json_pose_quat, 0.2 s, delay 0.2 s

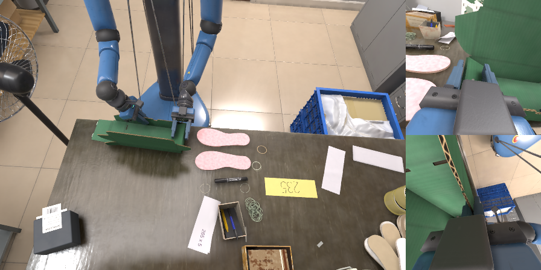R 426 -19 37, 0 50 -87, -100 5 3, 7. L 505 143 67, 99 -6 -16, -6 -100 -2, 46. Base. Camera 980 226 973, -47 1 -88, -6 100 5
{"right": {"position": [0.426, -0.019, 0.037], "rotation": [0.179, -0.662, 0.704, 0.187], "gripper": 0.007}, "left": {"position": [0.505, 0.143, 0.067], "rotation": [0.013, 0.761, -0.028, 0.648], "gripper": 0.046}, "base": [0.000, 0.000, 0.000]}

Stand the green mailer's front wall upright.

{"right": {"position": [0.426, -0.018, 0.034], "rotation": [0.174, -0.664, 0.702, 0.189], "gripper": 0.000}, "left": {"position": [0.509, 0.143, 0.068], "rotation": [0.013, 0.737, -0.024, 0.675]}, "base": [0.000, 0.000, -0.001]}
